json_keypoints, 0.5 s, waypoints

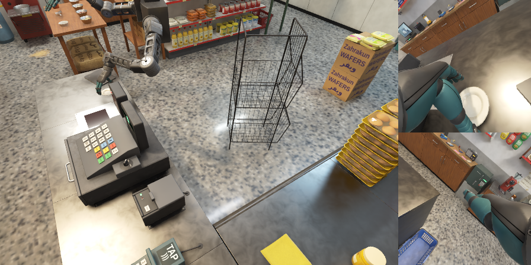R 663 -264 1239, 0 1 -100, 89 45 1, 29, tips 55 104 74, 26 141 100, 5 154 102, -18 145 98. L 450 346 882, 1 0 -100, -78 -63 0, 96, tips 15 18 120, 21 -108 123, 4 -112 122, -12 -113 118. Base. Camera 192 1860 1861, -20 -66 -72, -96 28 0
{"right": {"points": [662.7, -265.6, 1358.9, 641.4, -275.3, 1238.7, 685.0, -253.4, 1239.1], "thumb": [55.0, 103.8, 74.3], "index": [26.1, 141.5, 99.7], "middle": [4.7, 153.6, 102.3], "ring": [-17.6, 144.7, 97.7]}, "left": {"points": [449.8, 346.0, 1001.5, 405.5, 309.4, 881.3, 495.4, 382.6, 881.8], "thumb": [14.7, 18.2, 119.8], "index": [20.7, -108.0, 123.2], "middle": [3.6, -111.9, 122.2], "ring": [-12.4, -112.6, 118.2]}, "base": [0.0, 0.0, 0.000]}

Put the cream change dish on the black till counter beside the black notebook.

{"right": {"points": [662.6, -265.7, 1358.6, 641.4, -275.4, 1238.4, 684.9, -253.5, 1238.8], "thumb": [55.1, 103.7, 74.4], "index": [26.9, 143.8, 96.2], "middle": [4.7, 153.7, 102.4], "ring": [-17.5, 144.3, 98.1]}, "left": {"points": [450.7, 346.1, 1097.5, 406.2, 309.6, 977.3, 496.2, 382.8, 977.7], "thumb": [14.7, 21.4, 117.9], "index": [21.2, -118.4, 117.8], "middle": [3.6, -115.6, 120.3], "ring": [-12.4, -115.9, 116.6]}, "base": [0.0, 0.3, 0.000]}
